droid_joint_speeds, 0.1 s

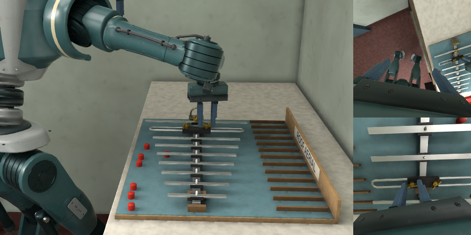R joints 28 79 -43 114 -105 80 167, 361 -390 63, 1 1 -100, -70 72 0, 27. L joints 110 14 -81 101 -68 99 -90, 352 -10 337, 0 0 -100, 0 -100 0, 110. Torso joints 387. Base. Camera -775 -1076 564, 77 54 -34, 57 -82 0

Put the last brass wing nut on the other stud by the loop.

[0.00, 0.00, 0.00, 0.00, 0.00, 0.00, 0.00, 1.00, 0.00, 0.00, 0.00, 0.00, 0.00, 0.00, 0.00, 0.00, 0.000, 0.000, 0.000, 0.00]
